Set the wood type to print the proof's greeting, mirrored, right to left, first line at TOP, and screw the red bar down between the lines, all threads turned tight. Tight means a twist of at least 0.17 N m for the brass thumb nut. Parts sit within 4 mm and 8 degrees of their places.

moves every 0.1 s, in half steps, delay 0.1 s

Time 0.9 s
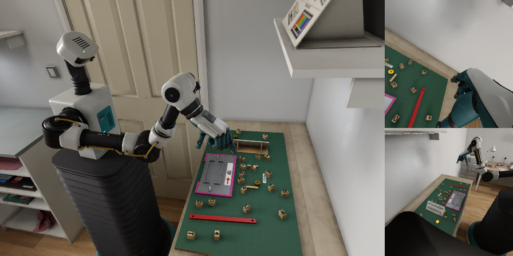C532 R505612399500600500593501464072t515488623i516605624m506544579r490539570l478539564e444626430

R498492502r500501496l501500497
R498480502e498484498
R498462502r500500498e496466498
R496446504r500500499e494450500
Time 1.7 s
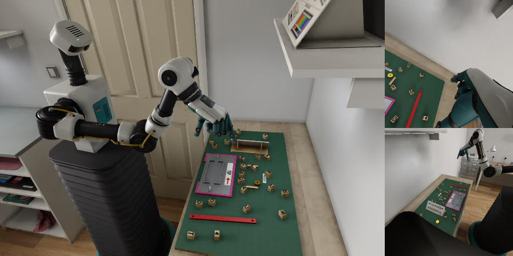C532 R505598399500600500593500464072t515488623i516605624m506543575r490540566l479539560e443614430

R500452502e496452500
R500454504e496454500
R500454504e496456500
R498456504e496458500
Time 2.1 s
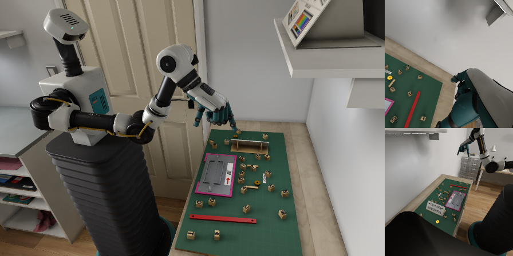C532 R505590399499600501593501464072t515488623i516605624m506543575r490540566l479539560e442605430

R498456502e496458500
R498460502e496460500
R500470502e496470502
R500484504
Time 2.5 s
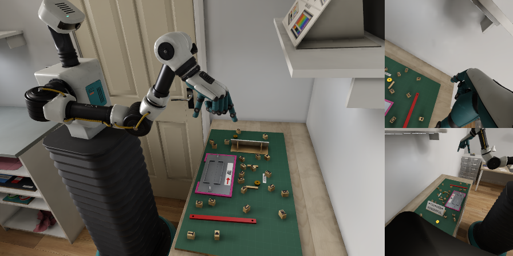C532 R505582399500600500593501464072t515488623i516605624m506543575r490540566l479539560e442596430

hold
R498498504
hold
hold
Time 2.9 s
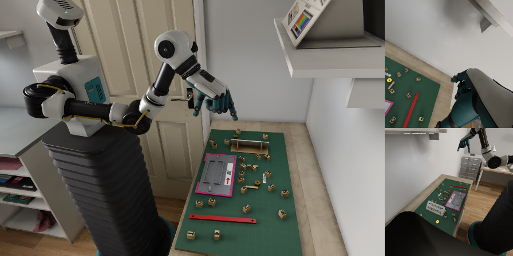C532 R506581399499600501593501464072t515488623i516605624m506543575r490540566l479539560e441594430

hold
R498502494t500511501i500489501
R497510484t500512501
R494524462502498498500t500514501i500487501
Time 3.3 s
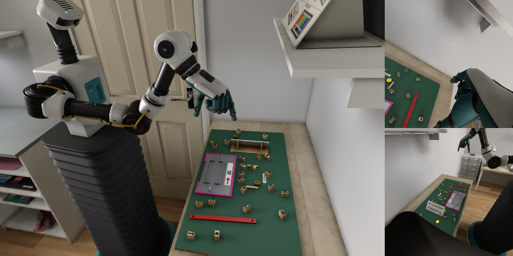C532 R506582398499600500593501464062t515494624i516599625m506543575r490540566l479539560e441595430

R490538442504498496500t500512500i500487500
R483554419506496496500t500513500i500487500
R474564401506496496500t500513500i500488500
R461572388504496496500t500511500i500488500
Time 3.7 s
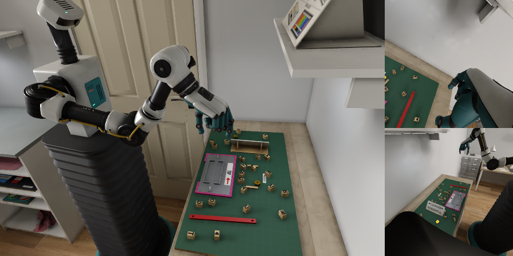C532 R504591386501600503594500466038t515510624i516583625m506543575r490540566l479539560e438601421

R451574385502494494500t500510500i500488500
R439570390500492494500t500509500i500495500
R432564398500492494500t500499500
R424556408498490496500t500506498i500491498m500500499r500500499l500500499
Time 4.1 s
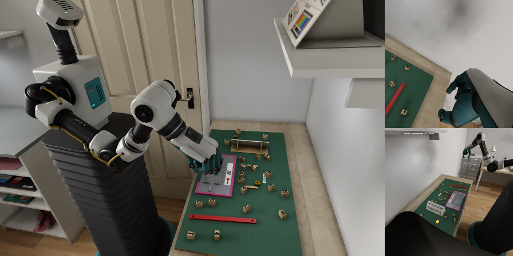C532 R495605363505600505595497470021t515522625i516572625m506543575r490540566l479539560e427613402

R421548417498488496500t500503500i499497500r500501500
R417538427496486498500t500509499i500493499r500500499
R414532437496486500500t500500501i500503501m500500501r500500501
R413524451494484500500l500500501
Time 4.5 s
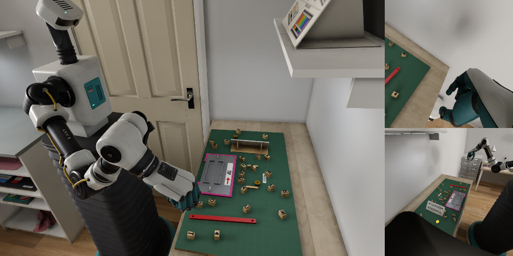C532 R480615347506600503597495478013t515526624i515566625m506543574r490540566l479539559e407621384

R414520463494482502500
R418514477496482504500t500499500i499501500
R427508486498482506500r500500499
R442502496498484506500
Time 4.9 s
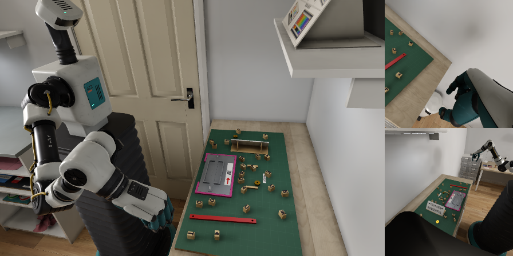C532 R463619340504600501599496489017t515524624i515570625m506543575r490540567l479539560e385622371

R454500501498488506500
R470500504498492504500
R480498503500494504500
hold
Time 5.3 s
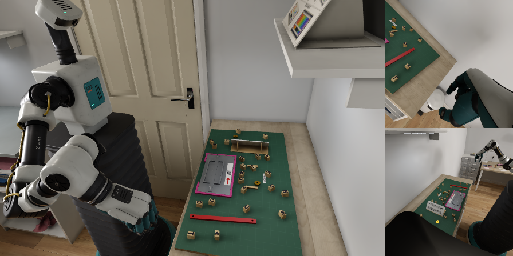C532 R455620339501600499600499497017t515524624i515570625m506543575r490540566l479539560e371618365

hold
R500498502
hold
hold
hold
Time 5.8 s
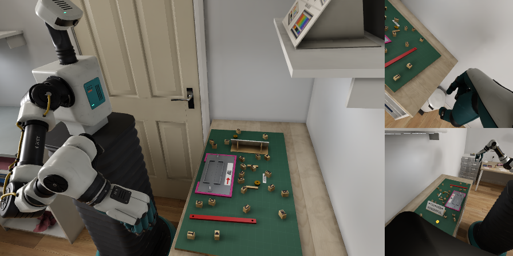C532 R454620339500600500600500498017t515524624i515570625m506543575r490540566l479539560e370617364

hold
R498492504
hold
hold
R500496504
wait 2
B500500502
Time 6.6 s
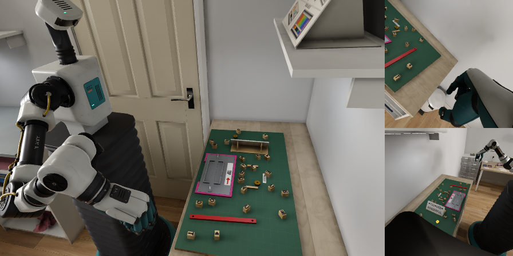C532 R454620339500600500600500498017t515524624i515570625m506543575r490540566l479539560e370617364

B500499507
B500497515
B499495524
B499493533
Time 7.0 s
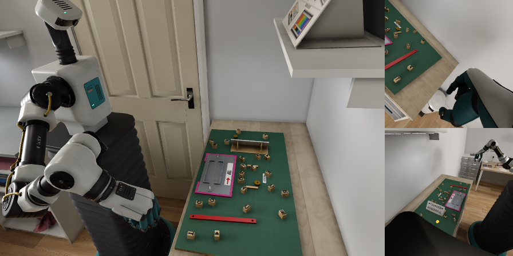C532 R458620341500600500600500501017t515524624i515570625m506543575r490540566l479539560e372617363

B499492542
B499491549
B498489556
B498488563
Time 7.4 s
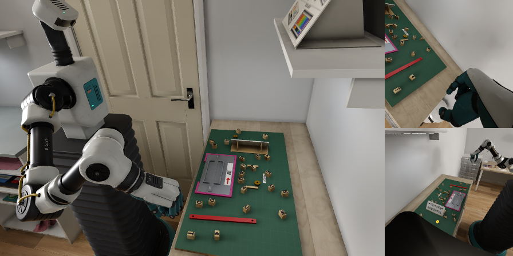C532 R473620349500600500599500513017t515524624i515570625m506543575r490540566l479539560e384616361

B499487570
B499486573
B499485578
B498485581
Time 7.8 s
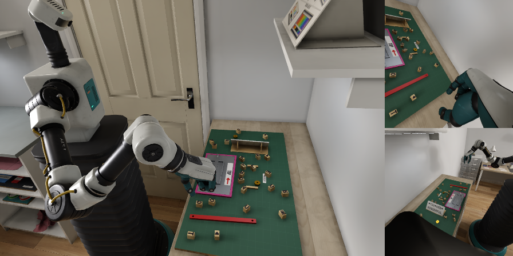C532 R494620367500600500594500533017t515524624i515570625m506543575r490540566l479539560e404617360

B498484584
B498483586
B499483586
B499484586
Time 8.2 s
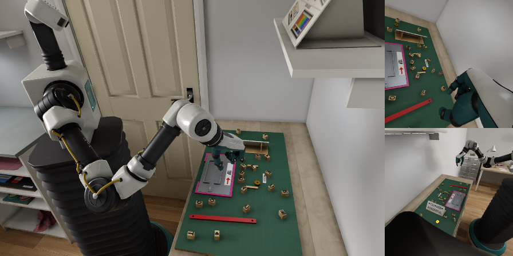C532 R515620393500600500583500555017t515524624i515570625m506543575r490540566l479539560e429617364

B499484585
B499484582
B498485579
B498486575
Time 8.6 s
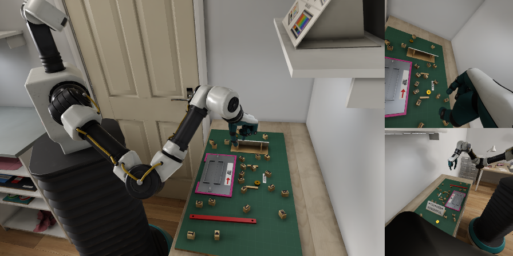C532 R529620423500600500568500574017t515524624i515570625m506543575r490540566l479539560e452617375

B498487570
B499488564
B499489557
B499490551
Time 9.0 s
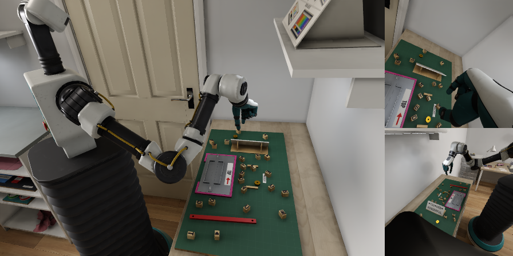C532 R534620450500600500552500586017t515524624i515570625m506543575r490540566l479539560e469617388

B499492543
B499493535
B499495527
B499497518
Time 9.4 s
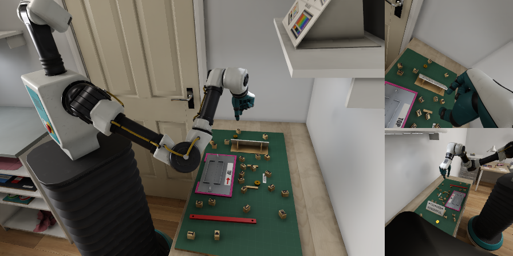C532 R535620466500600500541500591017t515524624i515570625m506543575r490540566l479539560e478617398

B500499508
hold
hold
hold
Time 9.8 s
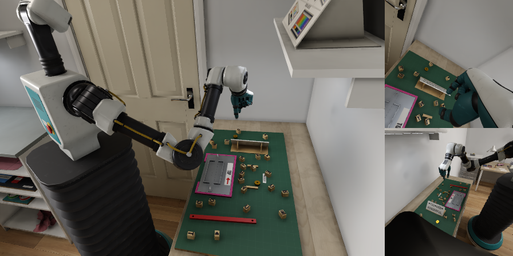C532 R534620469500600500539500592017t515524624i515570625m506543575r490540566l479539560e481617400

R500500496500506500500
R503506490500514502500
R509516479502528504500
R514524467504542504500
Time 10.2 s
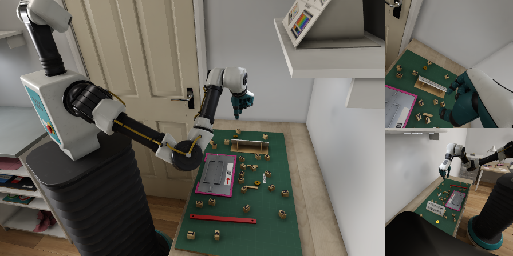C532 R535621468499600500544500590017t515524624i515570625m506543575r490540566l479539560e480617399

R521538455504560506500
R527546442506574506500
R532556434508588507500
R534560428510596505500
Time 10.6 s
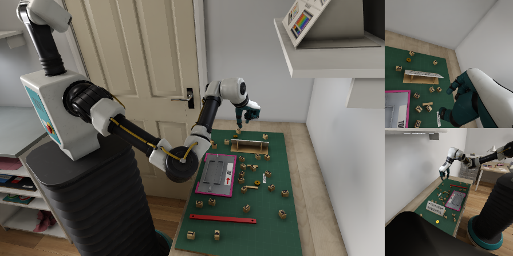C532 R540629459496600504577500564017t515524624i515570625m506543575r490540566l479539560e477615387

R535564426512600505500
R535566424514600501500
R535566424514602499500
R535566424514602497500
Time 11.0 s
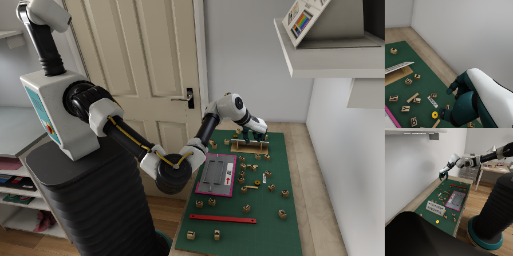C532 R547642445500599515600500504017t515524624i515570625m506543575r490540566l479539560e471615377

R535568426514602497500
R534568426512602495500
R534568428510602493500
R532566430507602492500
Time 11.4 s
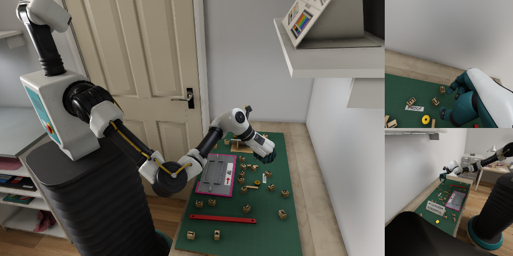C532 R555655430514597519581500441017t515524624i515570625m506543575r490540566l479539560e466626384

R530562436507596490500
R527558442505588490500
R523548452504574492500
R516536465502558494500
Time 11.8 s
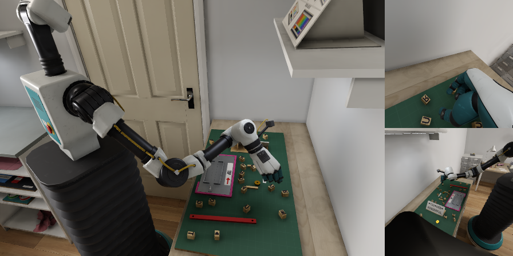C532 R562667417530595510532500405017t515524624i515570625m506543575r490540566l479539560e466634400

R511522477500540496500
R505514486500524496500
R500504494500512498500
hold
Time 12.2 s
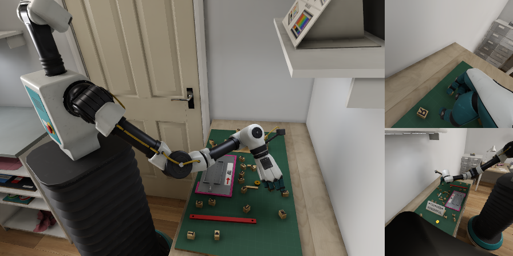C532 R565672412534594503508500400017t515524624i515570625m506543575r490540566l479539560e469633409

hold
hold
R498496500 B500500501
B500500510
B500499525
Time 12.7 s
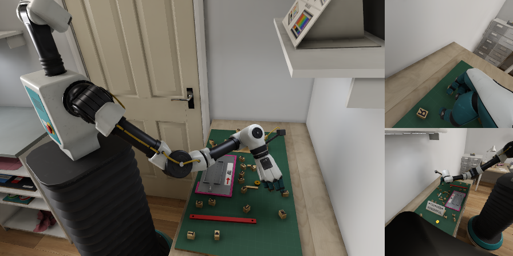C532 R565672412534594502507500400017t515524624i515570625m506543575r490540566l479539560e470633410

B500498542
B501497556
B501497565
B501497568
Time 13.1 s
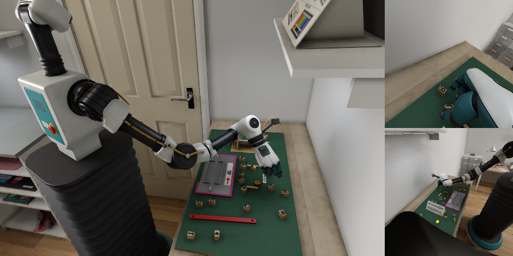C532 R568672437534594507520500402017t515524624i515570625m506543575r490540566l479539560e474633420

B501497564
B501498556
B500498543
B500499525
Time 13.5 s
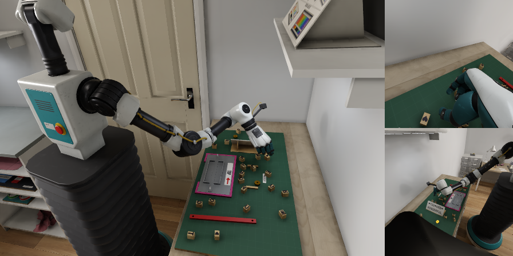C532 R568672470532594512537500407017t515524624i515570625m506543575r490540566l479539560e478633438

hold
hold
hold
hold
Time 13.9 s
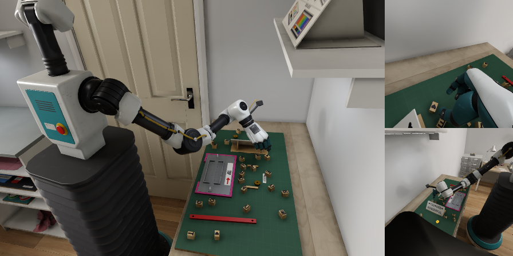C532 R568672475531594513540500408017t515524624i515570625m506543575r490540566l479539560e479633442

hold
R502506502
R506516506500498500500
R513532509
R515542513
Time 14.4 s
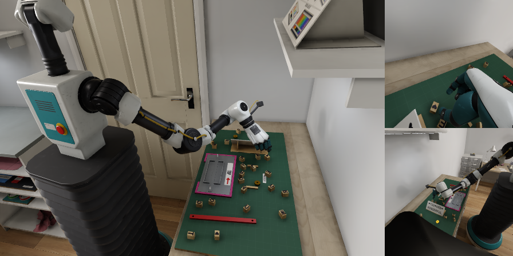C532 R569673476531594513540500408017t515524624i515570625m506543575r490540566l479539560e478633443

R513548513500498500500
R509544509
R504536506
R500530502
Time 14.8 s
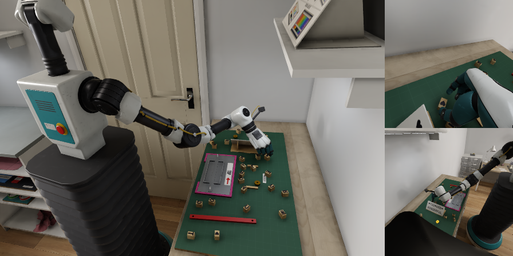C532 R572682478531594514541500409017t515524624i515570625m506543575r490540566l479539560e478631451

R498514498500498498500
R496504498
hold
hold
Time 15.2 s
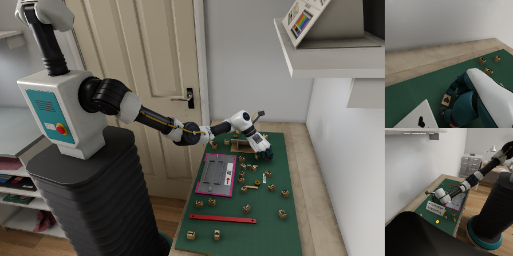C532 R572687478531594514542499409017t515524624i515570625m506543575r490540566l479539560e477631453

Rt500505500i500495500
hold
Ri500495500
Rt500501500i500499500
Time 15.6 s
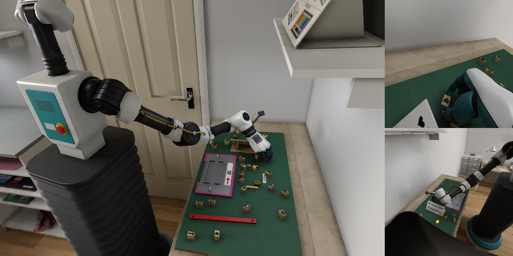C532 R572687479531594514542500409012t515528624i515566626m506543575r490540566l479539560e477631453

Rt500504499i500495499m500500499l500500499
Rt500509498i501491498m500500497r500500497l501500497
Rt501511497i502488497
Rm500500497r500500497
Rt501512497i501489497m500500497r500500497l501500497
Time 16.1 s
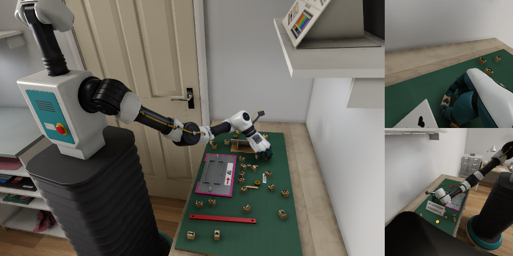C532 R572687479531594514542500409009t515530624i516564625m506543572r490540563l479539557e477631453

Rt501511497i501489497m500500497
Rm500500497r500500497
Rm500500497r500500497l500500498
R498492498
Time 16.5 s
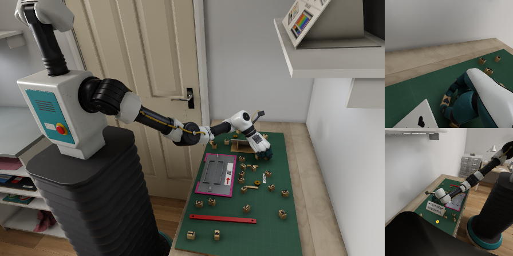C532 R572687479531594514542500409009t515530624i515564625m506543568r490540560l479539555e477631453

R498482498m500500497r500501498l500501498
R498470498
R496458498m500500497r499501498l500501499
R496452496500498500500
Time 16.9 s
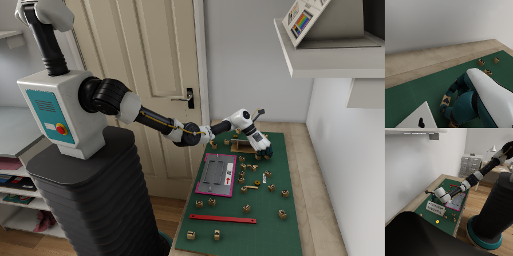C532 R572684479531594514542500409009t515530624i515564625m506543565r491540558l479540552e477631452

R492460496500490500500
R490474499500482500500m500502499r500502499l500501499
R486488503500470500500
R486492505500462500500
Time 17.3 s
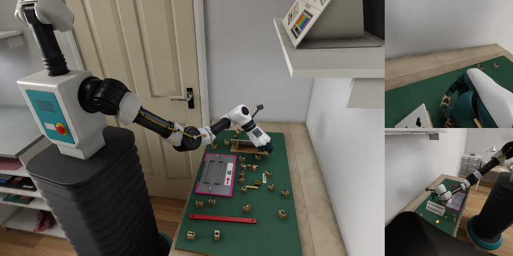C532 R571678479530594516549500413009t515530624i515564625m506544563r490542556l478541552e478632446

R482496507500450500500
R479496509502438500500
R475496512502426500500
R473494512500416500500
